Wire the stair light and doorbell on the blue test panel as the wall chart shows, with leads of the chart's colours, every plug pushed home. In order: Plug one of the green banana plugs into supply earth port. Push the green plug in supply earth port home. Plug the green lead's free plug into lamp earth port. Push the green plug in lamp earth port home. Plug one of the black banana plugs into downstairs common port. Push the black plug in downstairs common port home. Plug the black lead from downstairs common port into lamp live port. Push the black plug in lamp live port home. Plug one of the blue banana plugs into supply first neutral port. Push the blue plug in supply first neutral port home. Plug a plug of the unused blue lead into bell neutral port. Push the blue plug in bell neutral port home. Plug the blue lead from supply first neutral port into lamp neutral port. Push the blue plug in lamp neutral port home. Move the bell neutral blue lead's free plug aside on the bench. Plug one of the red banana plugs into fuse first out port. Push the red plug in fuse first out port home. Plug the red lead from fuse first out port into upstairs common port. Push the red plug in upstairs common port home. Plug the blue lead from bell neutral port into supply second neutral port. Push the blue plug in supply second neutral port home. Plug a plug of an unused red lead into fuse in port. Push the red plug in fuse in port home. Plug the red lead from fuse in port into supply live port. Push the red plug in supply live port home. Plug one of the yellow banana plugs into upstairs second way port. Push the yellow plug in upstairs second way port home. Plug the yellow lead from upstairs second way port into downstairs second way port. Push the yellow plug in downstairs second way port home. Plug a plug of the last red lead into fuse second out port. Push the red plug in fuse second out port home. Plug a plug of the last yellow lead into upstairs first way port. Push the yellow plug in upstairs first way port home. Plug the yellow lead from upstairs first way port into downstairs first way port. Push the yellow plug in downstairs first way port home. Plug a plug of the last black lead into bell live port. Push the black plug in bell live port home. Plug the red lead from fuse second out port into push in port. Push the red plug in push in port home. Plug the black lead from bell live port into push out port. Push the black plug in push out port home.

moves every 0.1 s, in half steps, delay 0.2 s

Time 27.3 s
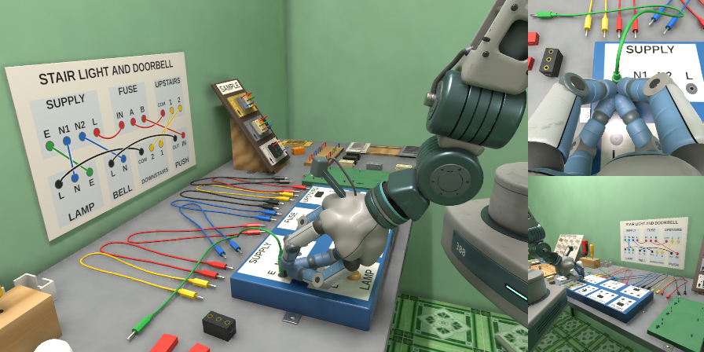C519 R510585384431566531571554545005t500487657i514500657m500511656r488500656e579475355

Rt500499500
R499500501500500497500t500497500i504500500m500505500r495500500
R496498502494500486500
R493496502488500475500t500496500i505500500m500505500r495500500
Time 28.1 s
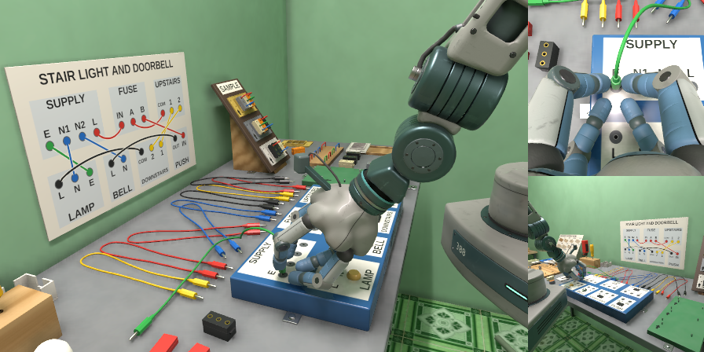C519 R509585385446580525581542541025t500478657i523500657m500522657r478500657e580472354

R486492509482500464500
R486494506484500465500
R489494506484500465500
R489496506482500464500t500503500i497500500m500497500r503500500
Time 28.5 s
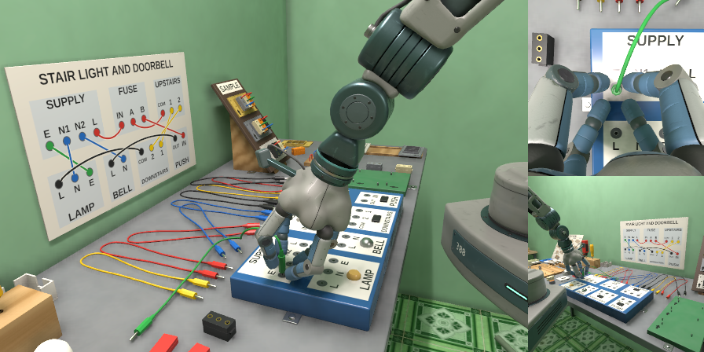C519 R506583386468594514590525537027t500477658i523500657m500523657r477500657e572472356

R490498504482500464500t500508497i488500495m500488495r512500495
R493500504485500466500t500503500i497500500m500498500r503500500
R497500503491500480500t500510495i484500492m500484492r515500492
R500500500497500492500t500498501i504500502m500503502r496500502
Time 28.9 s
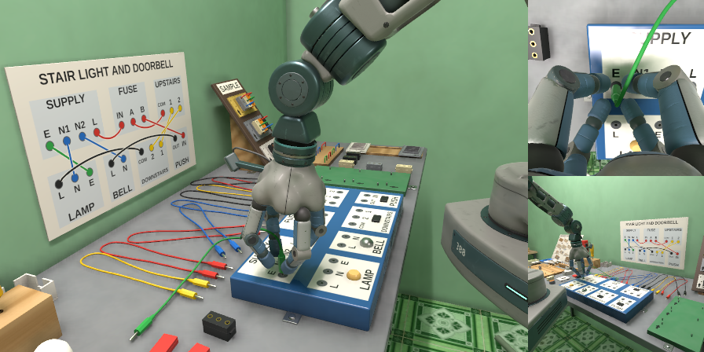C519 R504583387494600503593505535016t500482656i518500656m500517656r483500655e559475360

Rm500504502
Rt500500501i499500500m500498500r502500500
Rt500516491i475500485m500475485r524500485
Rt500529480i459500467m500459466r541500467
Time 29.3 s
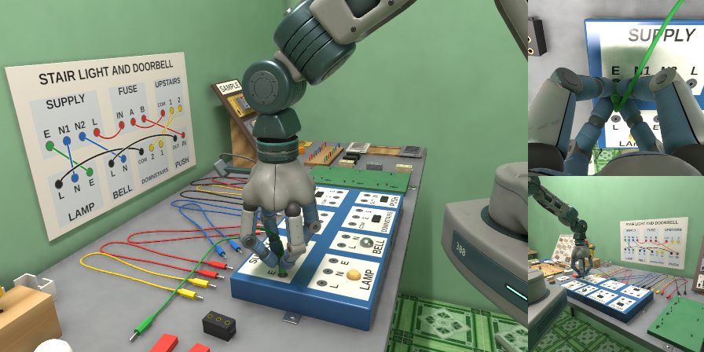C519 R505583387500600500594500535016t500482656i518500656m500517656r482500656e557476361

Rt500498501i503500501m500502501r498500501
Rt500509495i484500491m500484490r516500491
Rt500521486i468500475m500467474r533500475
R499502501t500529478i459500463m500459462r541500463
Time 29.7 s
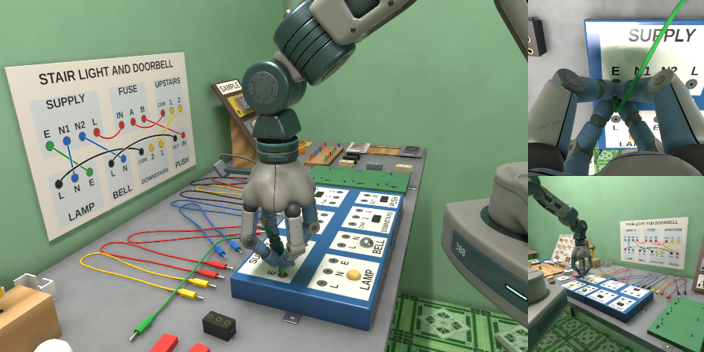C519 R505583387500600500594500535007t500486655i513500654m500512654r487500654e557476361

R499506501t500528479m500460463
R500510500t500527480
R500516500i461500464r539500464
R500520500e497510503
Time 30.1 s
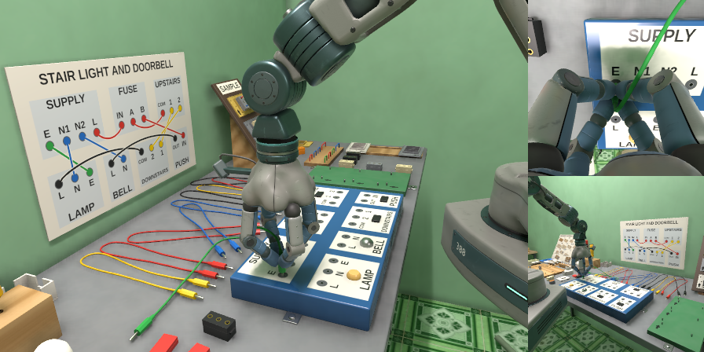C519 R505583387500600500594500535004t500488654i511500653m500510654r489500653e557476361

R500522500e496514504
R500522500
hold
hold
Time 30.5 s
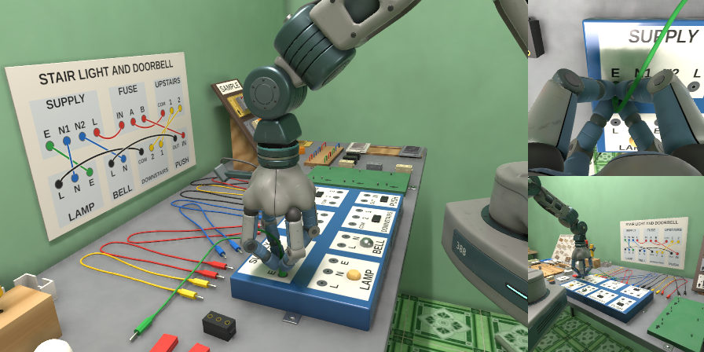C519 R505585387500600500594500535004t500488653i511500653m500510653r489500653e557477361

R497512500t500525482i463500467m500463466r537500467
R497510500t500518489i473500480m500472479r528500480
R497508500t500506496i490500494m500490494r510500494
Rt500499500i501500500m500501500r499500500
Rt500498500i502500500m500502500r498500500
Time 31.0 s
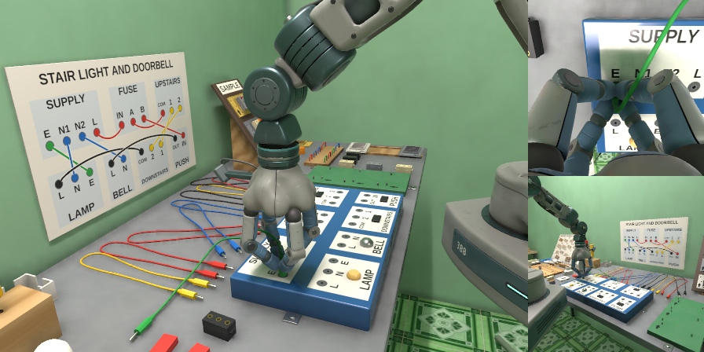C519 R505585387500600500594500535005t500487654i512500654m500511654r488500654e557477361

R499506501
R500486500
R500462500
R497448500m500498499
R496448499t500499501i502500501m500502501r499500501
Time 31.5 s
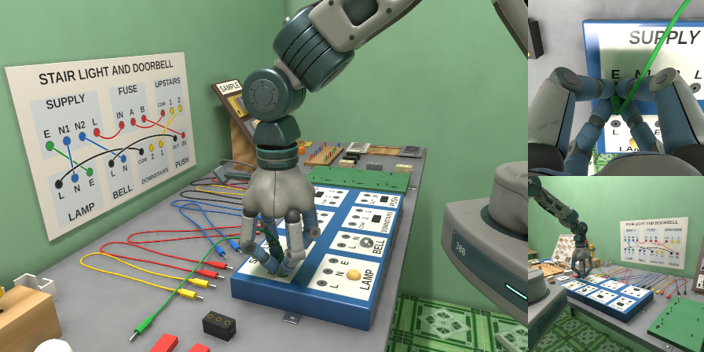C519 R504582387500600500594500535009t500485654i514500654m500514654r486500654e558476360

R493450496t500496502i505500502m500505502r496500502
R490450496500498500500t500495503i507500503m500507503r494500503
R481454493500480500500t500495502i507500503m500507502r494500502
R474460489499458499500t500496502i504500502m500505502r495500502
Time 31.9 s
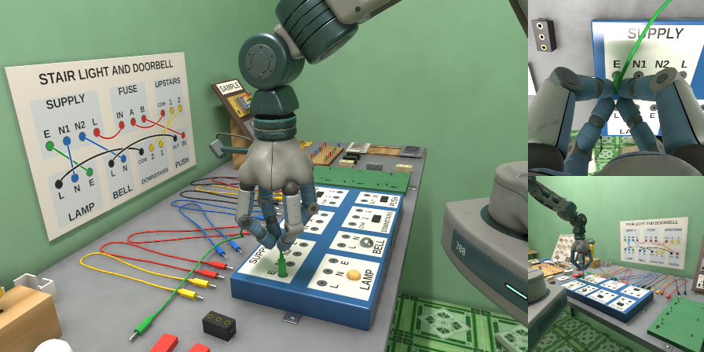C519 R503571386500600501593500536016t500482655i518500655m500517655r483500655e562473358

R464472485499432499500
R457482484500412500500
R454490484500402500500e472516501
R453492483500400500500
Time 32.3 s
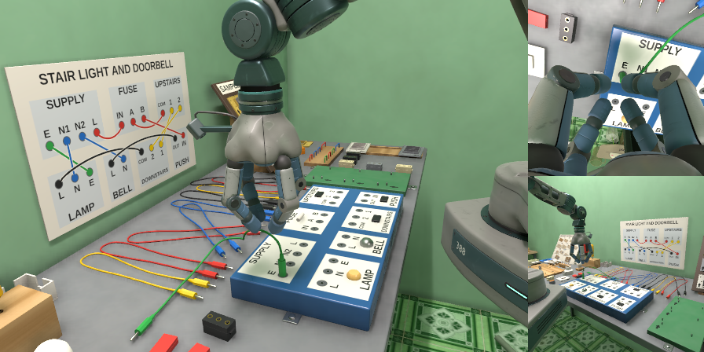C519 R496564383500600500568500573024t500478657i522500657m500522657r478500657e559473358

R453494480500400500500
R451496481500400500500
R451500481499400499500
R451500481497400500500
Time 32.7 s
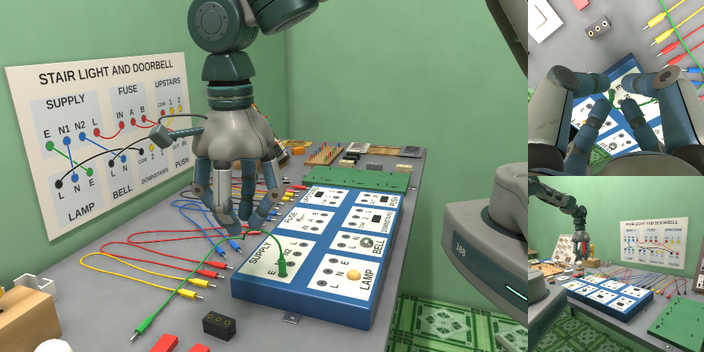C519 R486563379500600501501499600024t500478657i522500657m500522657r478500657e552476357

R451500481499400501500e467522499
R453500483499400501500e466518501
R454500481500400500500e465516499
R450502483500400500500e460516501
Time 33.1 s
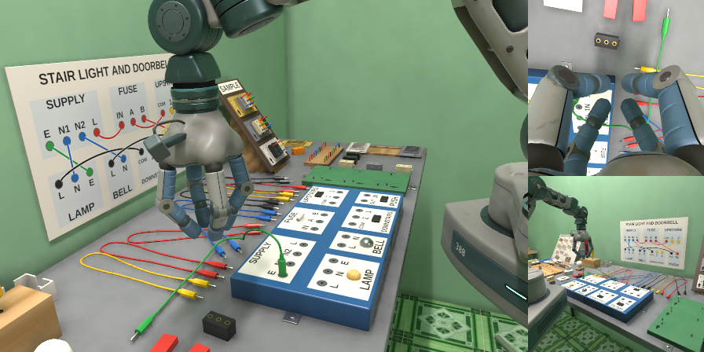C519 R476562375500600500434500575024t500478657i522500657m500522657r478500657e543480358

R451502481500400500500e462518499
R453504483499400501500e460518504
R453506483499400501500e462520502
R453508483500400500500
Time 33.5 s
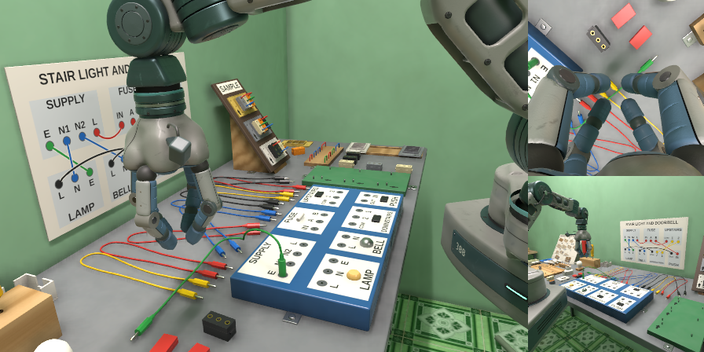C519 R467563372500600500402500521024t500478657i522500657m500522657r478500657e535484358

R453512480500400500500
R456518483499400501500
R463528487499400501500t500503499i495500498m500495498r505500498
R471536489499400501500t500502500i498500500m500498500r502500500
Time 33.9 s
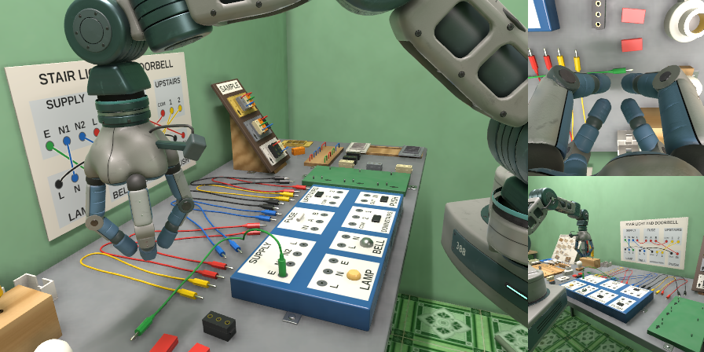C519 R456566367501600500419500442024t500478657i522500657m500522657r478500657e526488358

R481546493500400500500t500503499i496500499m500496499r504500499e479524499
R489548497500400500500t500505498i493500497m500493497r507500497
R493550496500400503500t500501500i499500500m500499500r501500500
R496550499499404501500t500499501i502500501m500502501r498500501
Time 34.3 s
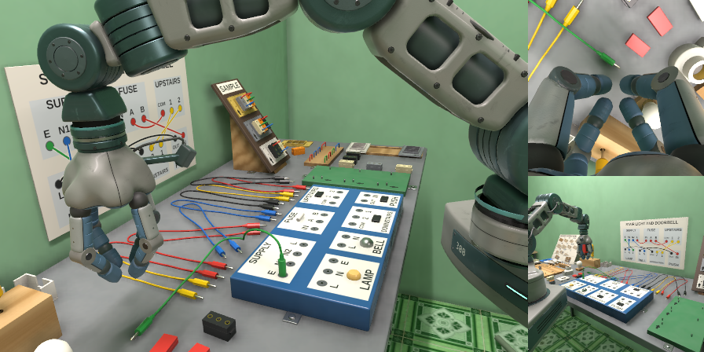C519 R451575366501600500478500402017t500482656i518500656m500517656r482500656e521493359

R500544500500422500500
R500534500500442500500t500498501
R500518500500468503500
Ri501500501
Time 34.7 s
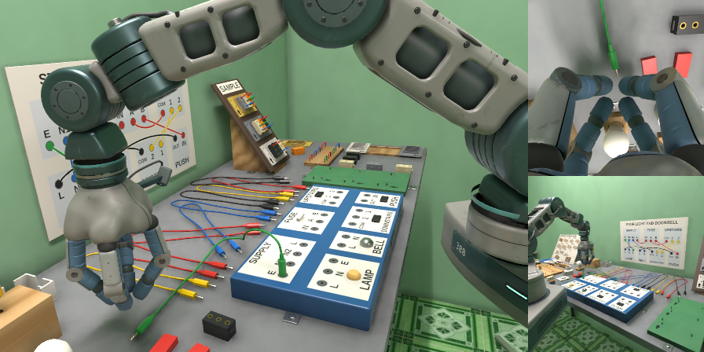C519 R451584365500600500535500407019t500481657i519500657m500519657r481500657e518495359

R500500500500500500500
hold
R500500500
R501500501
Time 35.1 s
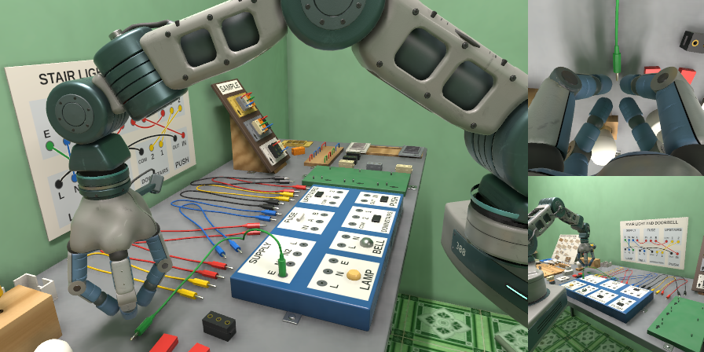C519 R450585365500600500540500408020t500480657i520500658m500519657r481500657e518495360

R504510507494498503500
R506524514487494505500
R505528518478492509500
R506530517472492509500e503510552
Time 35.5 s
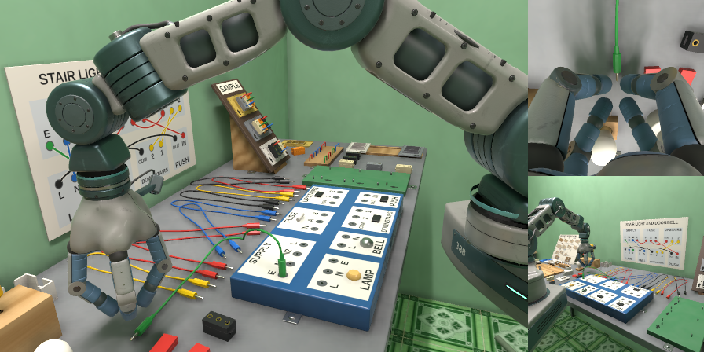C519 R451587367498600496542497409020t500480657i520500658m500519657r481500657e518494362

R507530513473492508500
R504528507480494506500
R502522504487496505500
R500516503
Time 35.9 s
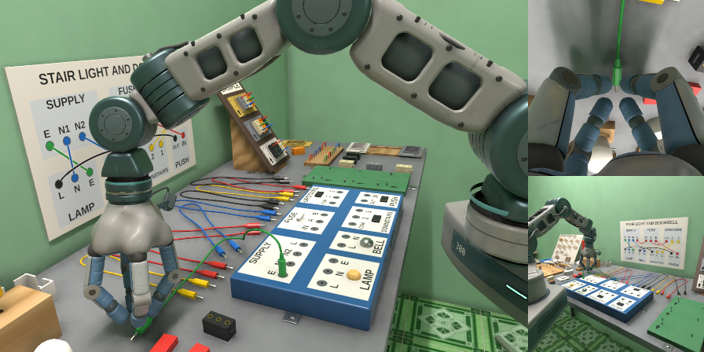C519 R452593369494598480547485413020t500480657i520500658m500519657r481500657e518497371

hold
R500502500
hold
R500500500t500505500i494500500m500496501r504500501
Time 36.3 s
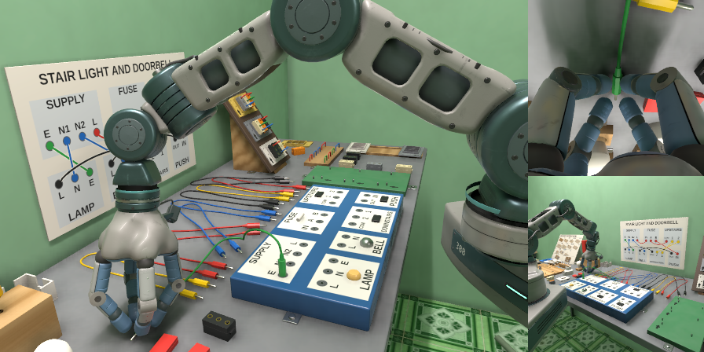C519 R452595369493597476548483414020t500480657i520500658m500519657r481500657e518498373

hold
Rt500505500i494500500m500495500r504500500
Rt500505500i494500500m500494500r506500500
Rt500505500i494500500m500494500r506500500
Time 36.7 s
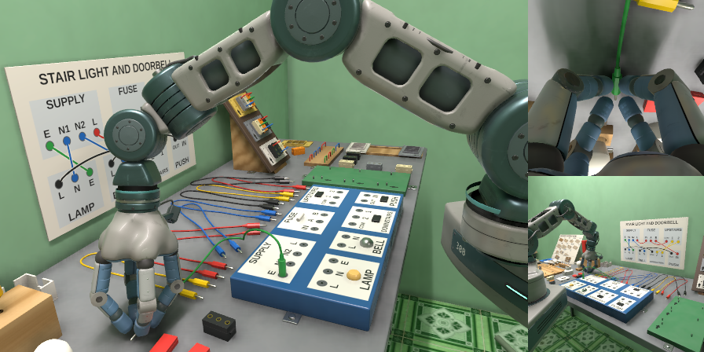C519 R452595369493597476548483414012t500485658i515500658m500516658r484500658e518498373

Rt500506500i494500500m500495500
Rt500501500i493500499m500494500r506500500
Rt500501499i497500498m500494499r507500499
Rt500507496i489500494m500491495r508500495
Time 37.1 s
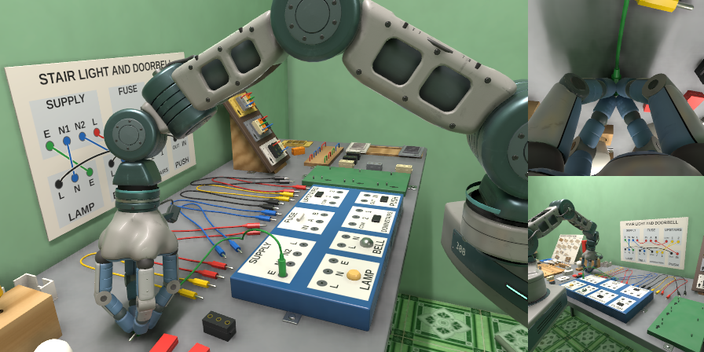C519 R452595369493597477548483414005t500487659i513500660m500512659r488500659e518498373

Rt500512494i483500490m500485491r515500491
Rt500516492i477500487m500480487r519500487
Rm500481488
Rt500515492
hold
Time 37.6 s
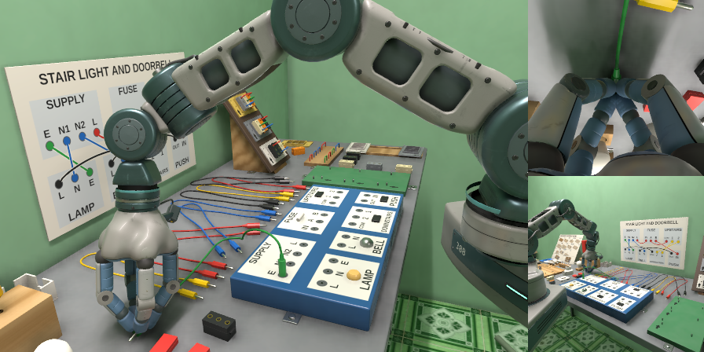C519 R452595369493597477548483414003t500487659i512500659m500509658r490500657e518498373

hold
R500490500t500520488i470500480m500475482r525500483
R501476501500502500500t500522486i467500477m500472480r528500480
R504456504500510500500
R512440508500520500500t500522486m500472480
R517424514500534500500
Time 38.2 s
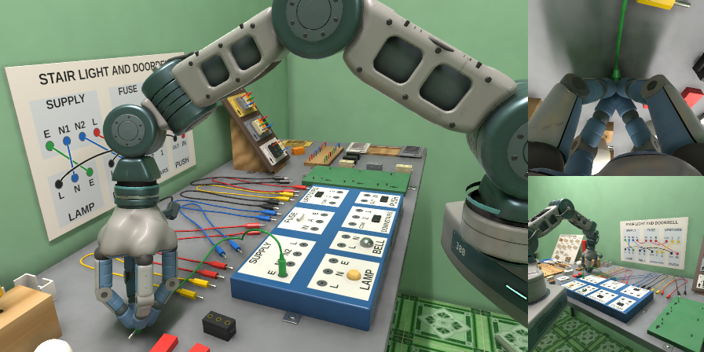C519 R452592369493597477547483413002t500487658i513500659m500508657r491500657e520495372

R522416518500544500500
R523412522501548499500
R526414525501550499500
R526416528499550499500
